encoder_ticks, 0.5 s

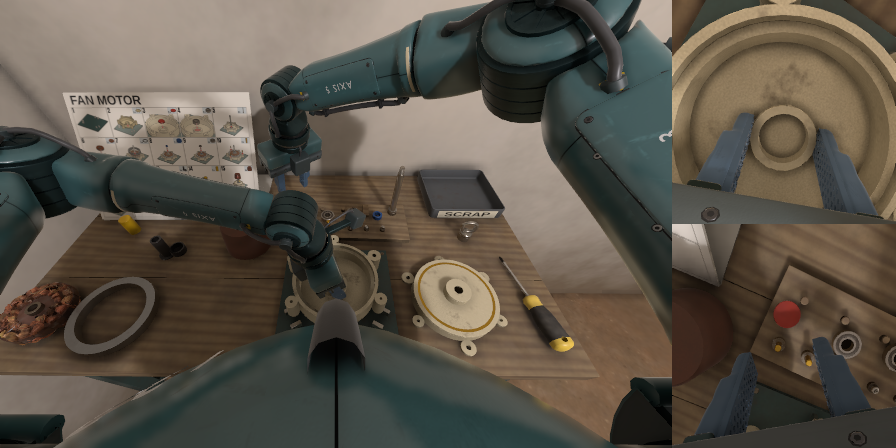R joints 110 -9 -124 63 -59 59 25, 535 96 135, 17 11 -98, 59 -81 1, 44. L joints 86 27 -105 120 -108 63 26, 346 2 48, 8 -27 -96, -95 -32 1, 46. Torso joints 385. Base. Head 0 49. Camera 108 0 490, 66 0 -75, 0 -100 0
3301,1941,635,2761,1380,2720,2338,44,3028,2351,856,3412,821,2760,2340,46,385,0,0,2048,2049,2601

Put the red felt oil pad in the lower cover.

3111,1888,689,2619,1145,2747,2689,44,3029,2352,857,3413,821,2760,2341,37,386,0,0,2048,2049,2601
